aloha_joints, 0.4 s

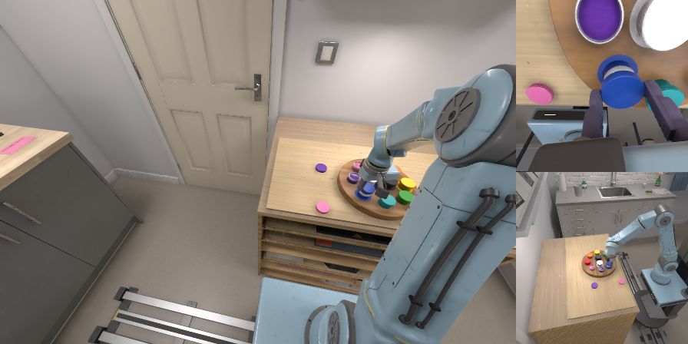R joints 7 19 -4 117 -12 53 -41, 473 -79 85, 0 0 -100, 25 -97 0, 45. Torso joints 455. Base. Camera 18 199 583, 67 12 -73, 18 -98 0
[0.124, 0.323, -0.076, 2.033, -0.214, 0.918, -0.707, 0.63, 0.455, 0.000, 0.000, 0.000]

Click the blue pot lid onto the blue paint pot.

[0.128, 0.353, -0.073, 2.055, -0.192, 0.856, -0.692, 0.50, 0.455, 0.000, 0.000, 0.000]
